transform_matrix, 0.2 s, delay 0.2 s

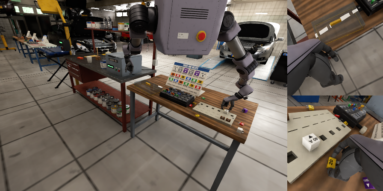R 156 -573 10, -14 7 -99, 56 83 -2, 16, tips 16 25 124, 23 70 125, 5 44 72, -11 40 64, -27 38 58. L 598 259 217, -46 34 -82, -51 65 56, 24, tips 15 -20 124, 23 -73 125, 5 -44 74, -11 -40 66, -27 -38 59. Base. Camera -719 311 631, 88 -15 -46, -15 -99 4
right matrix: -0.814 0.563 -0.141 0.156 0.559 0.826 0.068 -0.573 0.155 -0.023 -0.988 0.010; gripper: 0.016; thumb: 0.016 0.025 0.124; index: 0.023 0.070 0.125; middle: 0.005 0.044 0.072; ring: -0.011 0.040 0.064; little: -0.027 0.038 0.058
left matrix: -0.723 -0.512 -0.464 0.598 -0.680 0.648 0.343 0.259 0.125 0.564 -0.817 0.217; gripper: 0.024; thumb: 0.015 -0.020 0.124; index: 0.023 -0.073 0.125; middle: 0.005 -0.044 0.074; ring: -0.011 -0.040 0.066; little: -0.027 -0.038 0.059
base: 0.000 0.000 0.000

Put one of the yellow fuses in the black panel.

right matrix: -0.813 0.564 -0.143 0.155 0.561 0.825 0.063 -0.573 0.154 -0.029 -0.988 0.009; gripper: 0.000; thumb: 0.017 0.043 0.119; index: 0.021 0.051 0.120; middle: 0.005 0.044 0.069; ring: -0.011 0.040 0.061; little: -0.027 0.038 0.054
left matrix: -0.723 -0.512 -0.464 0.598 -0.680 0.648 0.344 0.259 0.125 0.564 -0.816 0.217; thumb: 0.014 -0.019 0.124; middle: 0.005 -0.044 0.075; ring: -0.011 -0.040 0.067
